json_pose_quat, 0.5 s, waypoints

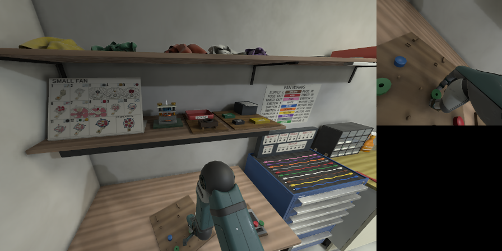R 471 134 25, 0 0 -100, 96 27 0, 12, tips 16 28 125, 15 68 125, 6 43 75. Base. Camera 33 169 872, 92 -4 -39, -4 -100 0
{"arm": {"position": [0.471, 0.134, 0.025], "rotation": [0.001, -0.603, -0.798, 0.000], "gripper": 0.012, "thumb": [0.016, 0.028, 0.125], "index": [0.015, 0.068, 0.125], "middle": [0.006, 0.043, 0.075]}, "base": [0.000, 0.000, 0.000]}

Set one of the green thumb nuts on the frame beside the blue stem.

{"arm": {"position": [0.471, 0.134, 0.026], "rotation": [0.000, -0.604, -0.797, 0.001], "gripper": 0.000, "thumb": [0.016, 0.040, 0.121], "index": [0.017, 0.056, 0.122], "middle": [0.006, 0.044, 0.071]}}
